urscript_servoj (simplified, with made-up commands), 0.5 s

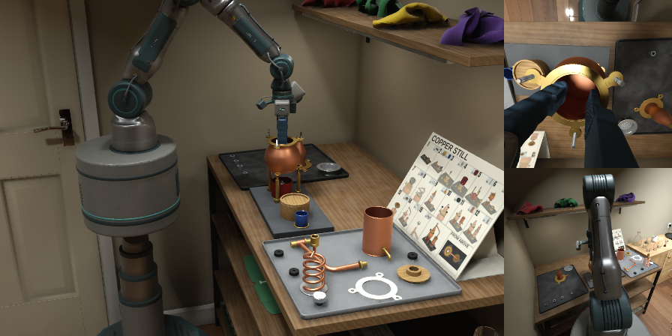R joints 21 26 110 1 43 -4, 506 -178 210, 1 1 -100, 30 95 1, 35. Torso joints 272. Base. Camera -51 -1941 825, 23 90 -36, 97 -25 -2
servoj([0.3627, 0.4608, 1.9182, 0.0121, 0.7539, -0.0619])
rq_move(157)
set_torso([0.272])
set_base([0.000, 0.000, 0.0000])

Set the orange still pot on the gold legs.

servoj([0.3629, 0.4774, 1.9276, 0.0041, 0.7312, -0.0601])
rq_move(148)
